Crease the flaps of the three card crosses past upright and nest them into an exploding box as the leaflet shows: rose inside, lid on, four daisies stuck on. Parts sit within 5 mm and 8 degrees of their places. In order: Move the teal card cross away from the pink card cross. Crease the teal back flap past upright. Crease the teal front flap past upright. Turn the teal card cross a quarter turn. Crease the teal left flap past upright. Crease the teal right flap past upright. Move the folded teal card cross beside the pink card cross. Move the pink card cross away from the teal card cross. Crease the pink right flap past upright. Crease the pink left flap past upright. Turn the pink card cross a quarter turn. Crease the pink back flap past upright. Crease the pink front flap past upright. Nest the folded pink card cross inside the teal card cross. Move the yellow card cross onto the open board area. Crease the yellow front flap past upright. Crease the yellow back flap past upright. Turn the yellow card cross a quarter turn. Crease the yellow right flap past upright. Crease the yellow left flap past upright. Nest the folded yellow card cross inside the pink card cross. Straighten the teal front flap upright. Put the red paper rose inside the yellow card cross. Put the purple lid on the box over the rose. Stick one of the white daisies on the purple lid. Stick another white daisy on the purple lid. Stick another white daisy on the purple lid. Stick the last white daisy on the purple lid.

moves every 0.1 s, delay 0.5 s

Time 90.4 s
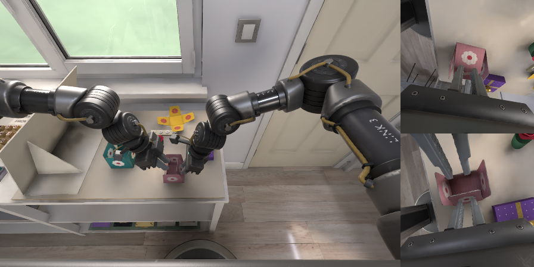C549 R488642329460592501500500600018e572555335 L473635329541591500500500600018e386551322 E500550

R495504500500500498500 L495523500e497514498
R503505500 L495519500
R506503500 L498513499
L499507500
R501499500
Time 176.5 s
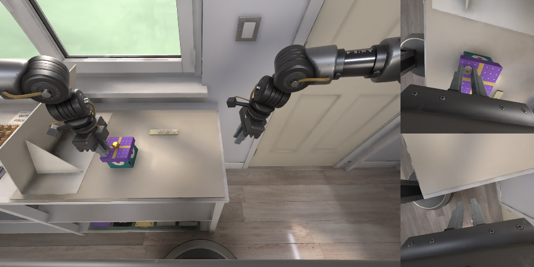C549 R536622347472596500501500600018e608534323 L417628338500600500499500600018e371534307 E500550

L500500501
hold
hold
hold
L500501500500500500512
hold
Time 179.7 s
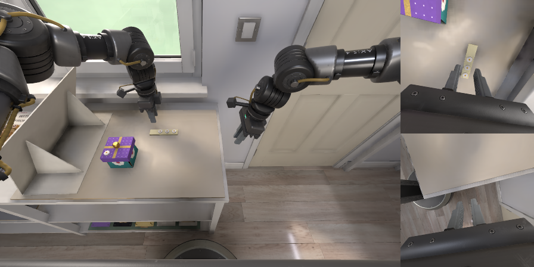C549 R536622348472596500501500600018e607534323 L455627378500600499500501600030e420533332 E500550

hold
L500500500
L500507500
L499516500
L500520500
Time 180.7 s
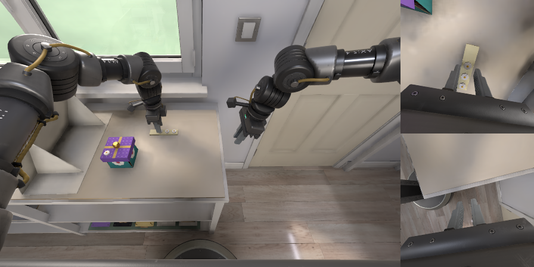C549 R536622348472596500501500600018e607534323 L457643380500600500500500600030e424546335 E500550

hold
hold
hold
hold
hold
L500500500501500500496
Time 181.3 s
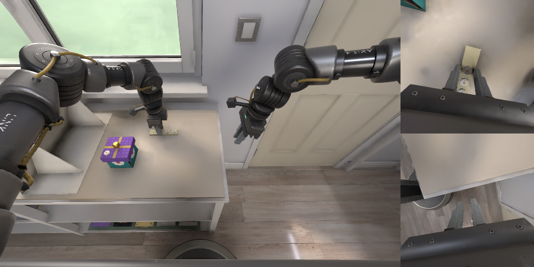C549 R536622348472596500501500600018e607534323 L457648380500600500499500600030e425550335 E500550

L500491499
L499480497
L496467493
L493459488
L489458481e475466490
L485464474
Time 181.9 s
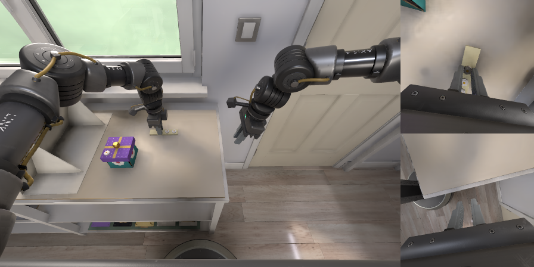C549 R536622348472596500501500600018e607534323 L457647380500600501500499600018e424549335 E500550

L480474466
L477485461
L474495457
L475499457
L475500457e464496480
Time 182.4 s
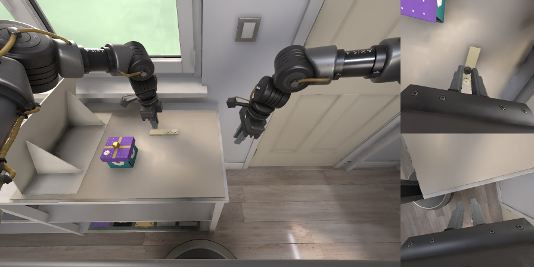C549 R536622348472596500501500600018e607534323 L453629374500600501500499600018e413534331 E500550

L475500458e466496479
L479501463e470499481
L484500472e478500485
L490500483e487500491
L496500493499500500500e494500496
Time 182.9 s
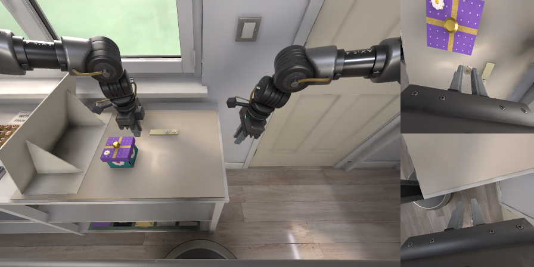C549 R536622348472596500501500600018e608534323 L441623353500600501500499600018e391530321 E500550

hold
hold
L500507501
L500513501
L500513501
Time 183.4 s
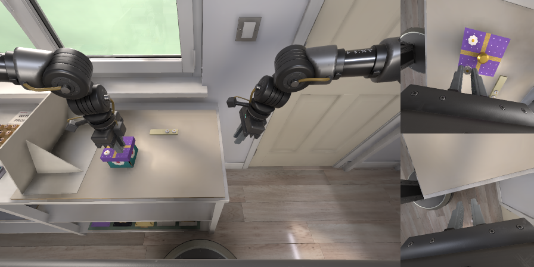C549 R536622348472596500501500600018e608534323 L432623339500600501499499600018e382530315 E500550

L500509501
L501507500500499500500
L501506500
L500503500
hold
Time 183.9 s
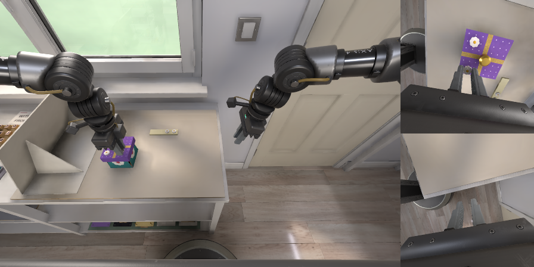C549 R536622348472596500501500600018e607534323 L432626339500600500499500600018e382531316 E500550

hold
L500500501
hold
L500501500
hold
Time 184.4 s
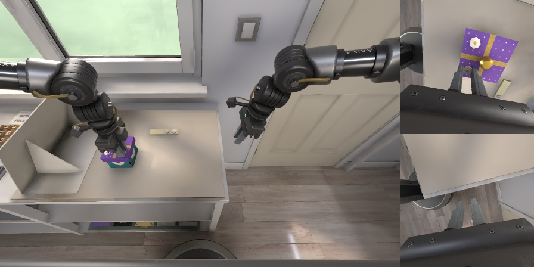C549 R536622348472596500501500600018e607534323 L432629339500600500499500600018e382534317 E500550

L500500500
hold
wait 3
L500500500500500500512
hold
hold
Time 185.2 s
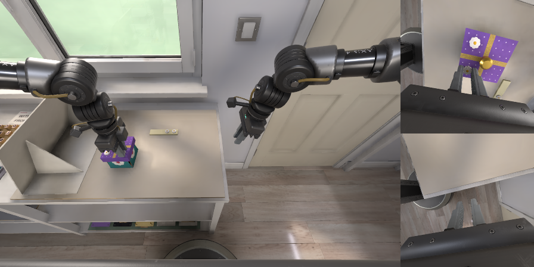C549 R536622348472596500501500600018e607534323 L432629339500600500499500600018e382534316 E500550

hold
L501494500
L502484501
L508480511
L520487526
L529494537
L533499541
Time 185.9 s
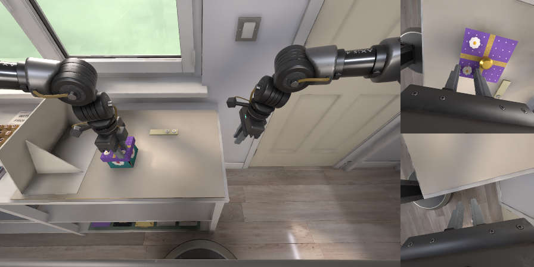C549 R536622348472596500501500600018e608534323 L432629339500600500499500600030e382534316 E500550

L533500541500501500500e542499521
L532499540
L531501540
L530507539
L528518536
